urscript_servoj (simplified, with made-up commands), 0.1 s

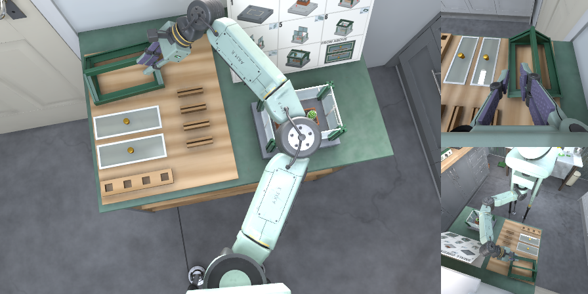R joints 35 102 -85 72 -40 77 -65, 802 191 140, -14 70 -70, 98 20 -1, 20. Torso joints 584. Base. Camera 354 26 1035, 22 -2 -98, -7 -100 1
servoj([0.6076, 1.7716, -1.4893, 1.2509, -0.6900, 1.3519, -1.1334])
rq_move(213)
set_torso([0.584])
set_base([0.000, 0.000, 0.0000])

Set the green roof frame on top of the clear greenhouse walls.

servoj([0.4685, 1.7611, -1.5096, 1.1125, -0.7152, 1.3459, -1.1358])
